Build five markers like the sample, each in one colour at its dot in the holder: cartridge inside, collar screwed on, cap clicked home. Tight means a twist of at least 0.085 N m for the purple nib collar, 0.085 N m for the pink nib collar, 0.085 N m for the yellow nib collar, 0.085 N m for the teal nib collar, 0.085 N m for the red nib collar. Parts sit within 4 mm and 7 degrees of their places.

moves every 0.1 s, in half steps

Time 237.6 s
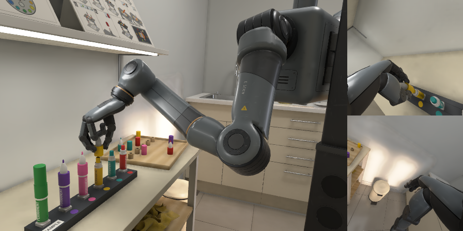C511 R613525575500600500430500572096t517487622i529606623m506607625r482607621e685437501 L451558413498600498589502546016t517471623i525438624m506438624r486458556e537544369

L500518502
L500522500498500502500
L500522498
L500518500500504500500
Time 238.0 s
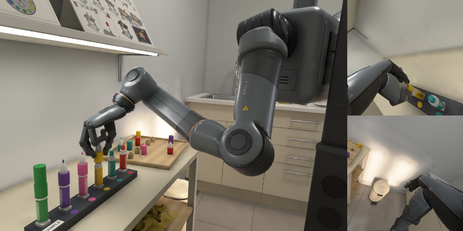C511 R613525575500600500430500572096t517487622i529606623m506607625r482607621e685437501 L451562413496600495589505546016t517471623i525438624m506438624r486458556e539544369

L500512500500522500500
L500506500500546500500
L500504500500564500500
L500500498500570500500
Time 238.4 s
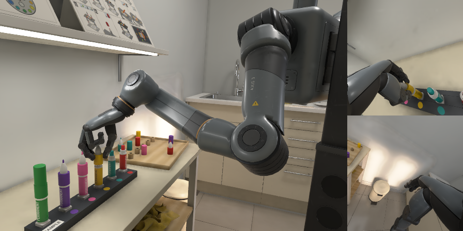C511 R613525575500600500430500572096t517487622i529606623m506607625r482607621e685437501 L451564414496600496597505524016t516471623i525438624m506438624r486458556e543539361

L500500498502566500500
L500498500502554500500
L500498500502532502500
hold
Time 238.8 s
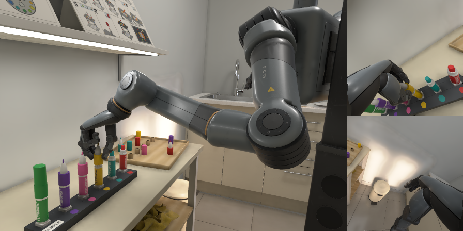C511 R613525575500600500430500572096t517487622i529606623m506607625r482607621e685437501 L451564414494600498598505479016t517471623i525438624m506438624r486458556e547532352

hold
hold
L500500500500534500500
L500500500500570500500
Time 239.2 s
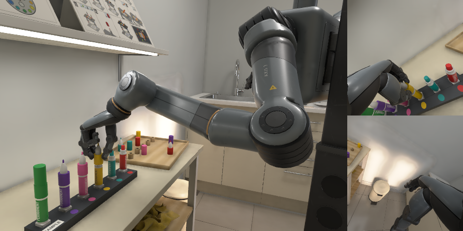C511 R613525575500600500430500572096t517487622i529606623m506607625r482607621e685437501 L451564414494600499595505468016t517471623i525438624m506438624r486458556e547529350

L500502496500588500500
L500502496500594500500
L500502498500594498500e440412468
L500502498500594498500
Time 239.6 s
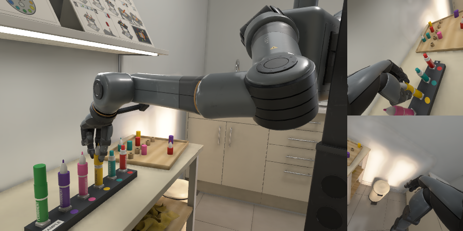C511 R613525575500600500430500572096t517487622i529606623m506607625r482607621e685437501 L451564413494600501554504416016t517471623i525438624m506438624r486458556e537510340

L500502498500598498500
L498500500502604498500
L498500500502610498500
L498500500502610498500
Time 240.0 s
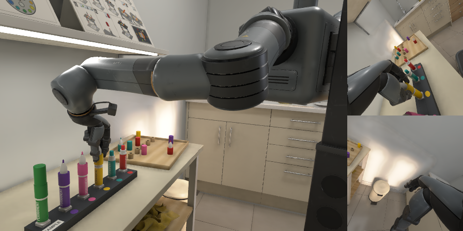C511 R613525575500600500430500572096t517487622i529606623m506607625r482607621e685437501 L451564413497600504479504402016t517471623i525438624m506438624r486458556e521507345

L498500500500604498500
L500500500500592500500
L500500498500566500500
L500500498498534498500
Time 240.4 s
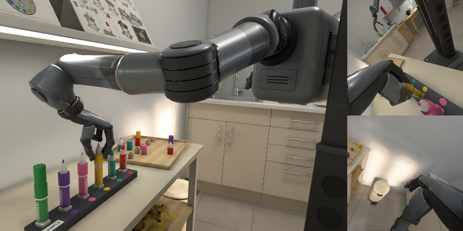C511 R613525575500600500430500572096t517487622i529606623m506607625r482607621e685437501 L451564413500600506424504435016t517471623i525438624m506438624r486458556e506506356

hold
hold
hold
Lt500493498i500503499m500503499
Lt500499500i500501500m500501500
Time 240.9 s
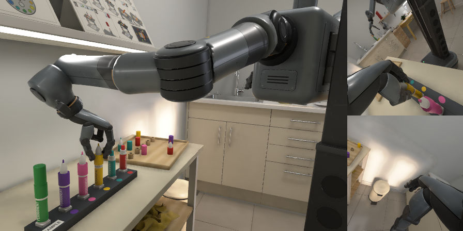C511 R613525575500600500430500572096t517487622i529606623m506607625r482607621e685437501 L451564413501600505421504439018t517472623i525437625m506438625r486458556e505506357

Lt500501500i500499500m500499500
Lt500501500i500498500m500498500
L500500500t500502500i500498500m500498500
Lt500502500i500497500m500497500
Lt500504500i500497500m500496500
Lt500503500i500497500m500496500r500500501
Lt500501500i500497500m500497500r500501505
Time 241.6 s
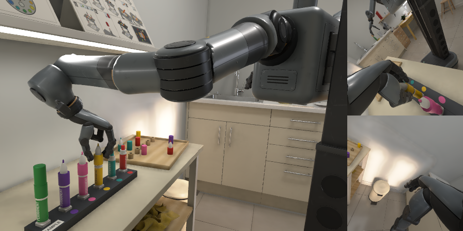C511 R613525575500600500430500572096t517487622i529606623m506607625r482607621e685437501 L451564413501600505421504439027t516476623i525432625m506432625r486458557e505506357

Lr500503506
L500500500500486500500m500499500r500502507
L500500500500454500500r500501505
L502500500500426500500r500500504
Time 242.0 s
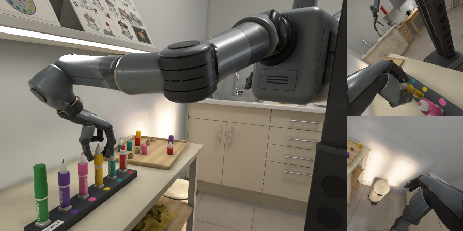C511 R613525575500600500430500572096t517487622i529606623m506607625r482607621e685437501 L451565413500600505432504427029t516476623i526430625m506431625r487460564e508506354

L504500498500408502500
L502498500498398502500
L500498500498394500500e583490451
L500498502498396500500
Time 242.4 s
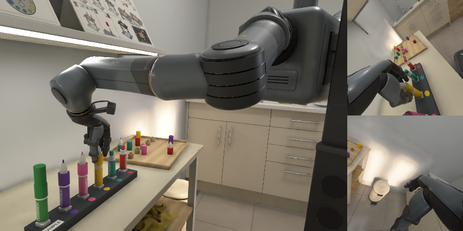C511 R613525575500600500430500572096t517487622i529606623m506607625r482607621e685437501 L451564413498600502499502400029t516476623i526430625m506431625r487460566e524506343

L500500502500402500500
L500500502500406500500
L502498502500410500500e552532495
L502498504500408500500
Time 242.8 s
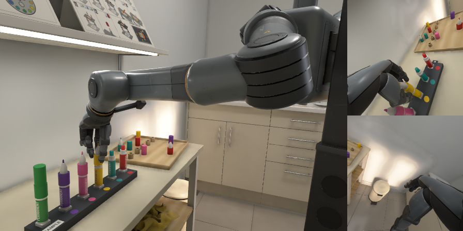C511 R613525575500600500430500572096t517487622i529606623m506607625r482607621e684437501 L451564413498600500565501424029t516476623i526430625m506431625r487460567e537506339

L500498504500404500500
L498498504500398500500
L496500504500394500500
L498500502498394500500
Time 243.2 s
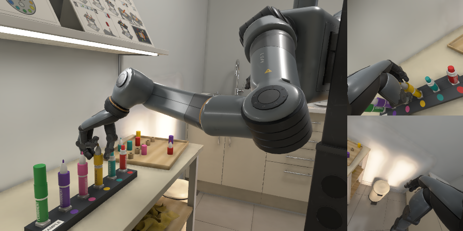C511 R613525575500600500430500572096t517487622i529606623m506607625r482607621e684437501 L451564413499600500599501490029t516476623i526430625m506431625r487460567e541525348

L498500502498406500500
L498500502498422500500
L500500502498452500500
L502500502498482500500
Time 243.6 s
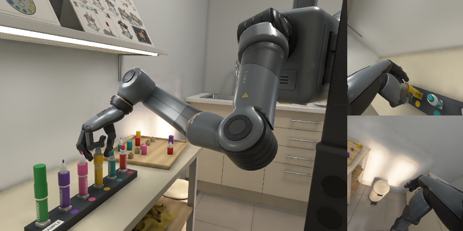C511 R613525575500600500430500572096t517487622i529606623m506607625r482607621e685437501 L450564414499600500589501545029t516476623i526430625m506431625r487460567e535536360

L502500500
hold
Lt500499500i500502500m500502500
Lt500495500i500505500m500506500
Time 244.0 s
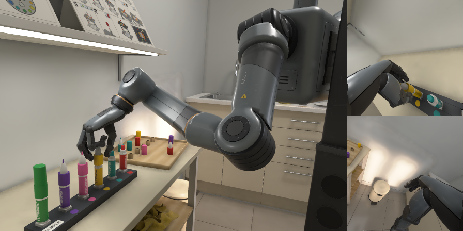C511 R613525575500600500430500572096t517487622i529606623m506607625r482607621e685437501 L451564413499600500589501547028t516476623i526431625m506431625r487460567e535537361

L498502500
Lt500496500i500505500m500505500
Lt500499500
Lt501495499m500503499
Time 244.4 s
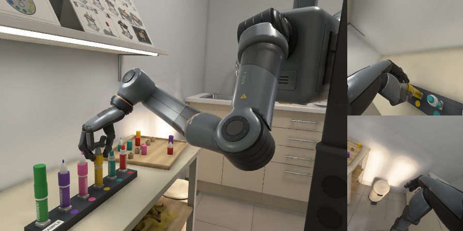C511 R613525575500600500430500572096t517487622i529606623m506607625r482607621e685437501 L451564413499600500589501546020t516473624i525436625m506437625r487460567e535537361

L500500500500502498500t501488496i500504498m500505497r500500497
L500500500500526498500t502482494i499507497m500508496
L500500500500556500500t502484495r500500497
L502500498500582500500t501484496i499509498m500509497r500500497e534442434
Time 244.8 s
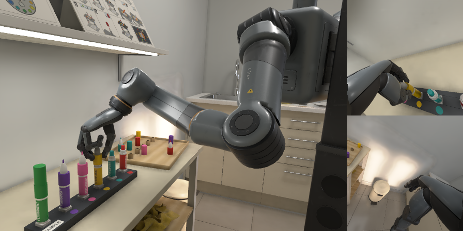C511 R613525575500600500430500572096t517487622i529606623m506607625r482607621e685437501 L450564414500600499598500519016t517470623i525436624m506437624r487460563e537533356

L504500498502598500500r500500497
L504500500502606500500r500500497
L502500500502606500500
L500502498502604500500t501486496i499507498m500507497r500499497
